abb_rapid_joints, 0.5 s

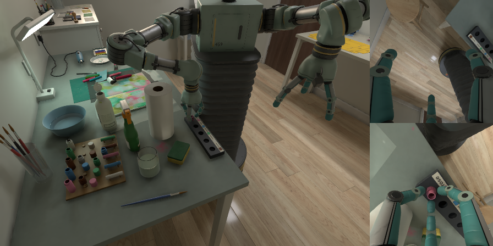R joints 88 46 -113 136 -132 87 -156, 325 -188 45, -4 2 -100, 73 68 -2, 30, tips 0 -23 147, 20 11 146, -20 11 146. L joints 110 21 -103 70 -107 112 -79, 586 132 287, 0 0 -100, 0 -100 0, 142, tips 0 82 147, 71 -41 147, -71 -41 147. Torso joints 325. Base. Camera 1094 -262 648, -76 4 -64, 6 100 0
T_ROB_R: MoveAbsJ [87.9,45.6,-112.9,135.6,-132.2,86.8,-155.9], vmax, fine, tool0;
T_ROB_R: g_MoveTo 29.7;
T_ROB_R: Set_thumb [0.0,-23.0,146.6];
T_ROB_R: Set_index [19.8,11.3,146.5];
T_ROB_R: Set_middle [-19.9,11.1,146.3];
T_ROB_L: MoveAbsJ [110.5,20.6,-102.6,70.0,-107.1,112.1,-79.0], vmax, fine, tool0;
T_ROB_L: g_MoveTo 142.1;
T_ROB_L: Set_thumb [0.0,82.0,146.6];
T_ROB_L: Set_index [71.1,-41.1,146.5];
T_ROB_L: Set_middle [-71.1,-41.0,146.5];
Set_torso [325.3];
Set_base [0.0,0.0,0.0];

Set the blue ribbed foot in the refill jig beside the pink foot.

T_ROB_R: MoveAbsJ [94.0,45.3,-106.9,120.4,-119.9,90.9,-155.7], vmax, fine, tool0;
T_ROB_R: g_MoveTo 22.2;
T_ROB_R: Set_thumb [0.0,-20.5,145.6];
T_ROB_R: Set_index [16.8,9.8,145.5];
T_ROB_R: Set_middle [-17.5,10.1,145.3];
T_ROB_L: MoveAbsJ [110.5,20.6,-102.6,69.9,-107.1,112.1,-79.0], vmax, fine, tool0;
Set_base [0.0,0.1,0.0];
